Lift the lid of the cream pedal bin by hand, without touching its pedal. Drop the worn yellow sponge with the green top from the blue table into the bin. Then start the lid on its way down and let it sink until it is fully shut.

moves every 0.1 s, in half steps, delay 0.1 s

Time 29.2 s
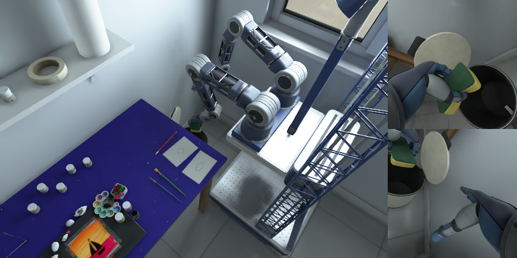C554 R525797550507600501401507490081t513489603i522621582m504629586r485622582e559670540 L509826494499600501596501471040t514488605i517436605m503436605r489438602e509703488

L498600500500504498500t499495500i500502500e506596497
L498590498500504500500e509588495
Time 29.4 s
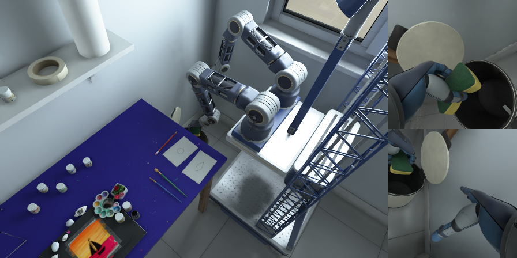C554 R525797550507600501401507490081t513489603i522621582m504629586r485622582e559670540 L509837494500600500595500470041t514490605i517435606m503435605r489438602e509714487

L498566498500504500500t499495500m500501500e509564495
L498542500i500502500e508538497
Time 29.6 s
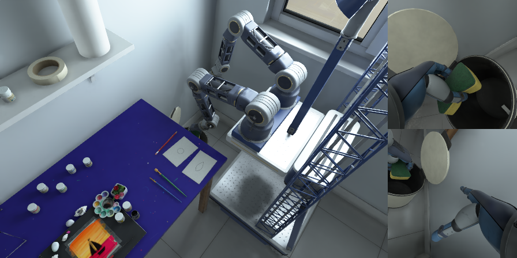C554 R525797550507600501401507490081t513489603i522621581m504629586r485622582e559670540 L508846494500600500595500468042t513490605i517435606m503435605r489438602e510721487

L500520500e504522498
Lm500501500e500510496
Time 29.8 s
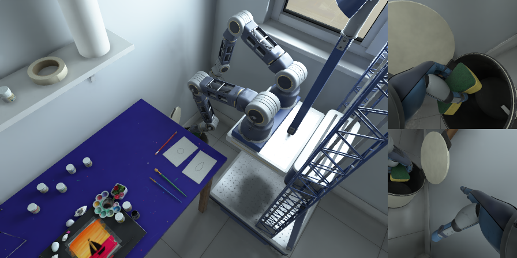C554 R525797550507600501401507490081t513489603i522621581m504629586r485622582e559670540 L508848494500600500595500468043t513491605i517435606m503435605r489438602e511724487

hold
hold
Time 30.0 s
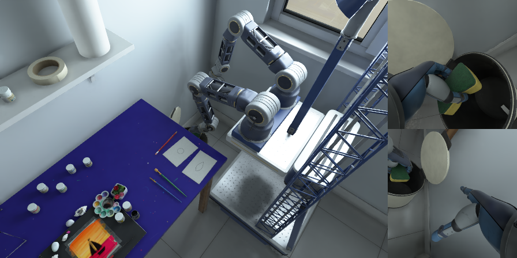C554 R525797550507600501401507490081t513489603i522621581m504629586r485622582e559670540 L508848494500600500595500468044t513491605i517434606m503435605r489438602e511724486

L500494500t499494500i500502500m500501500
L500488500t499500501i500496501m500495501r500496501
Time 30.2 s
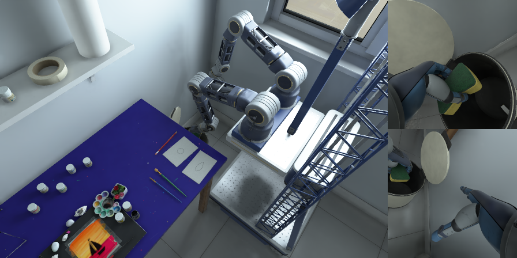C554 R525797550507600501401507490081t513489603i522621581m504629586r485622582e559670540 L508848494500600500595500468044t513492605i517434606m503435606r489438602e511724486

L498478500t499511500i500487501m500484501r501486501
L496464500t500517499i500480499m500478500r501478501
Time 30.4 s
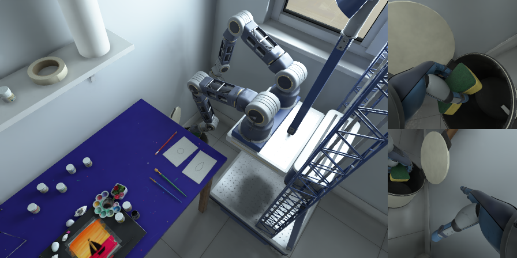C554 R525797550507600501401507490081t513489603i522621581m504629586r485622582e559670540 L508846494500600500595500468055t513497606i517428607m503429607r489431604e510722487

L492440499t500515497i500483497m500481498r501478499
L488416500i500489497m500490498r500484498
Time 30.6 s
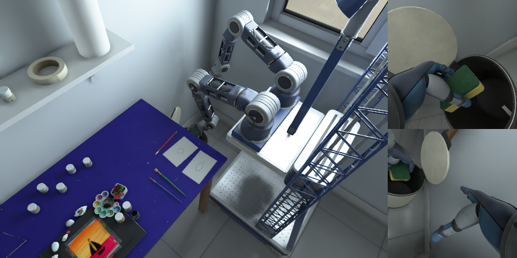C554 R525797550507600501401507490081t513489603i522621581m504629586r485622582e559670540 L507840494500600500595500468080t513507604i517414605m503414606r490416604e509716487

L486402500t500503499r500493498
L486398500r500499499
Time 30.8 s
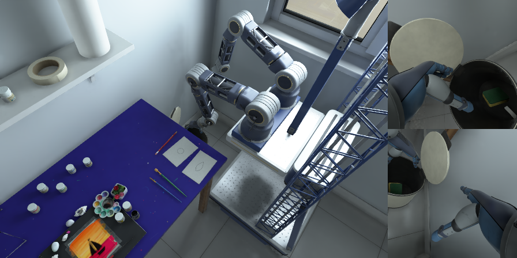C554 R525797550507600501401507490081t513489603i522621581m504629586r485622582e559670540 L506830494500600500595501468080t513511603i517413605m503411605r490409602e508705487

Ri501502497 L486396500
L486396500e502392482
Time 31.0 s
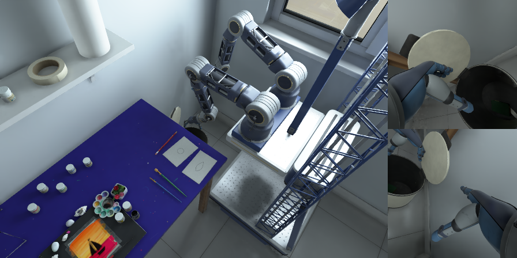C554 R525797550507600501401508490081t513489603i522621581m504629586r485622582e559670540 L504818494500600500595500468080t513511603i517413605m503411605r490410602e508694486

L484396500e507390477
Ri500502497 L484396498e517390476
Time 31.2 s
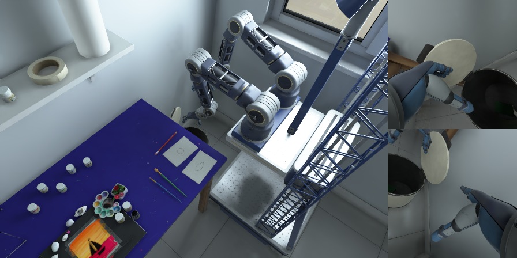C554 R525797550507600501401508490081t513489603i523621581m504629586r485622582e559670540 L502807494500600500595500468080t513511603i517413605m503411605r490410602e508682483

L486402500e523394475
L488412500e527406474
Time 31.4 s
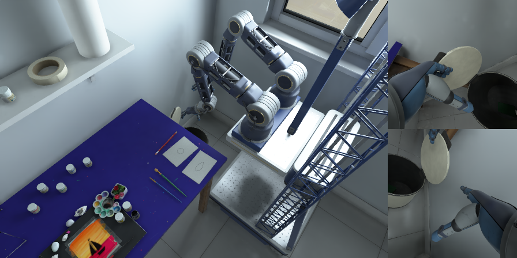C554 R525797550507600501401508490081t513489603i523621581m504629586r485622582e559670540 L500796494500600500595500468080t513510603i517413605m503411605r490410602e511670480

L492432499e524430479
L496456499e516454484
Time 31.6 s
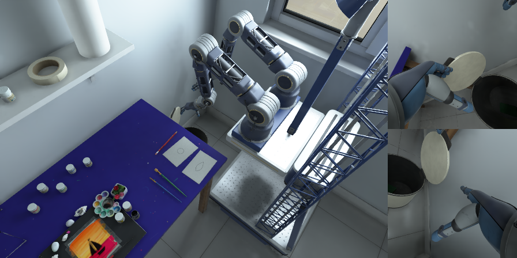C554 R525797550507600501401507490081t513489603i523621581m504629586r485622582e559670540 L499789494500600500595500468080t513510603i517413605m503411605r490410602e514662478

L498478498
hold
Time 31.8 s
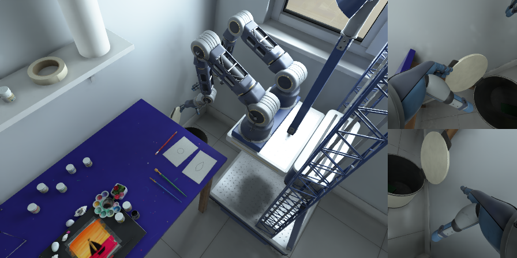C554 R525797550507600501401507490081t513489603i523621581m504629586r485622582e559670540 L499786494500600500595500468080t513510603i517412605m503411605r490410602e515659477

hold
hold
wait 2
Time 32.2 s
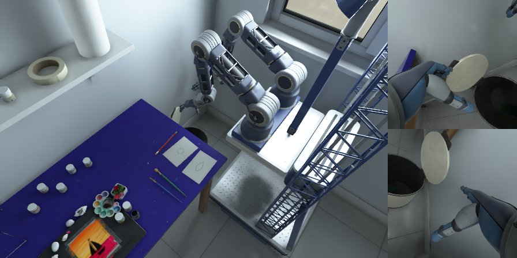C554 R525797550507600501401507490081t513489603i522622580m504629586r485622582e559670540 L499786494500600500595500468080t513511603i517412604m503411605r490410602e515659477

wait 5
Ri500502497
hold
hold
hold
Li500499500
L500498500
hold
hold
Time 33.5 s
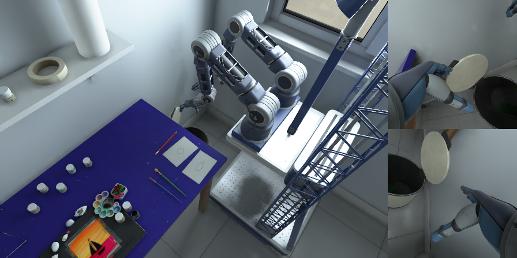C554 R525797550507600501401507490081t513489603i522622580m504629586r485622582e559670540 L499786494500600500595500468080t513511603i517411604m503411605r490410602e515659477

L490498503
L475498507
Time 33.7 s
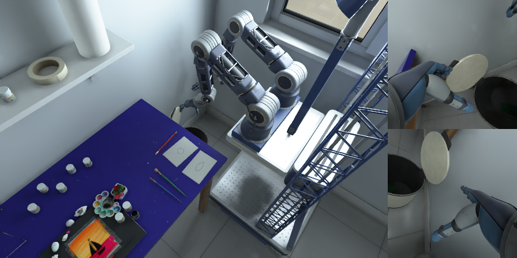C554 R525797550507600501401507490081t513489603i523622580m504629586r485622582e559670540 L499786494500600500595500468080t513511603i517411604m503411605r490410602e515659477

L451498514
L434498522498500498500
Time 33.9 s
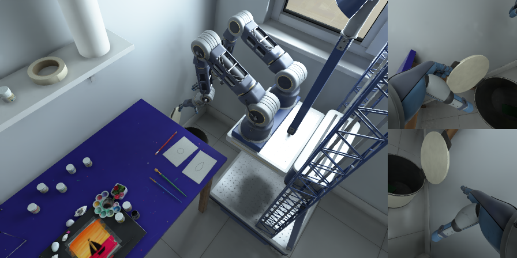C554 R525797550507600501401507490081t513489603i523622580m504629586r485622582e559670540 L495786495500600500595500468080t513511603i517411604m503411605r490410602e514659476

L432502523
L438508520500500500500
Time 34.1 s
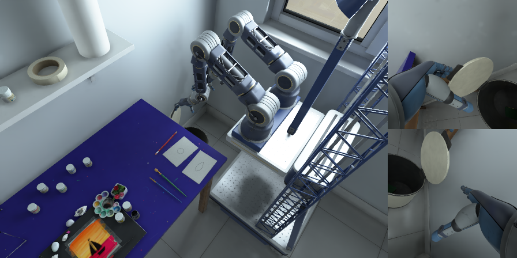C554 R525797550507600501401507490081t513489603i523622580m504629586r485622582e559670540 L487786498501600499595499468080t513511603i517411604m503411605r490410602e514659476

L457528513
L477546507
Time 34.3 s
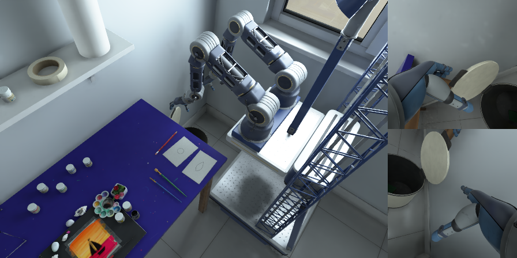C554 R525797550507600501401507490081t513489603i523622579m504629586r485622582e559670540 L481788500501600499595499468080t513511603i517411604m503411605r490410602e512663476

L500548500
L519536494
